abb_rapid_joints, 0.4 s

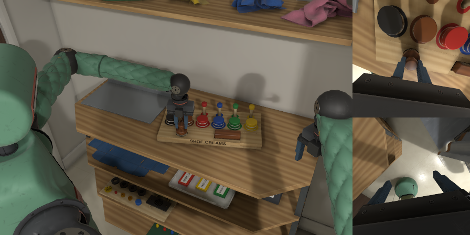R joints 71 48 -52 107 -97 115 -127, 752 -289 1080, 0 0 -100, 0 -100 0, 110. L joints 80 61 -89 115 82 -85 101, 693 317 871, 0 0 -100, 73 -68 0, 29. Torso joints 636. Camera 101 -636 1773, 41 68 -61, 84 -54 -5
T_ROB_R: MoveAbsJ [70.9,48.3,-52.2,106.8,-96.6,115.4,-127.4], vmax, fine, tool0;
T_ROB_R: g_MoveTo 110.0;
T_ROB_L: MoveAbsJ [79.6,60.8,-88.5,114.6,81.6,-85.0,100.9], vmax, fine, tool0;
T_ROB_L: g_MoveTo 29.0;
Set_torso [636.2];

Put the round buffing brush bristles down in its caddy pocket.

T_ROB_L: MoveAbsJ [78.8,60.7,-88.8,114.3,80.9,-84.3,100.8], vmax, fine, tool0;
T_ROB_L: g_MoveTo 44.0;
